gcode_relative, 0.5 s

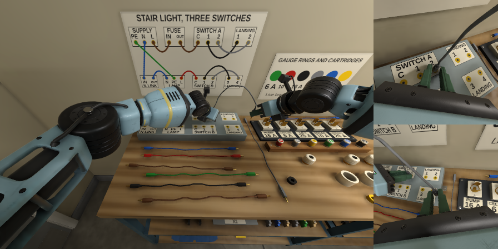R 617 -281 148, 62 25 -74, 34 -94 -3, 12. L 703 -118 64, 56 -40 -72, -57 -82 0, 19. Base. Head 0 42. Camera 195 0 465, 74 0 -67, 0 -100 0

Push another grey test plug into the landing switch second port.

T1 G91 G1 X4.1 Y2.9 Z-1.0 A0.0 B0.0 C0.0 S0.4
T2 G91 G1 X-24.4 Y17.5 Z32.5 A0.5 B0.5 C-0.5 S23.5
